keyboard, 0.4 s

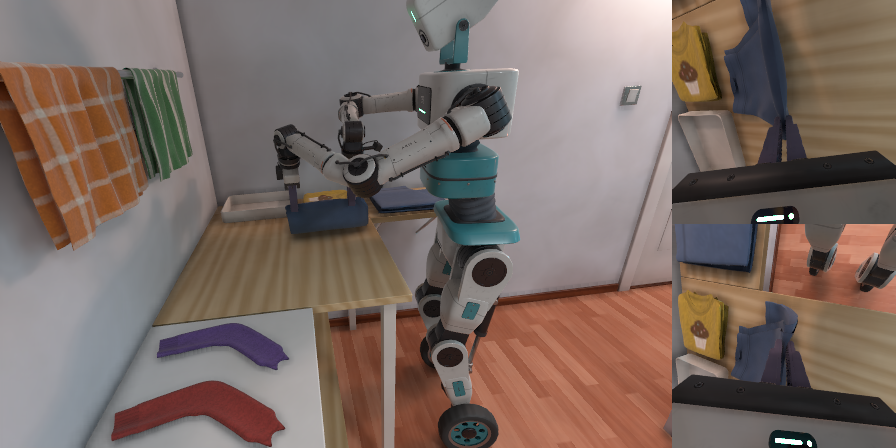R 29 409 1141, -5 95 31, 14 31 -94, 9. L -165 408 1110, -5 95 30, 14 31 -94, 8. Base. Camera 1322, -2 40 92, 100 6 0

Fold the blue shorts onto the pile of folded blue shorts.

R> a10 r34 w12 i3 q5 j1 x3 L> a8 r33 w2 i2 q5 j1 x2
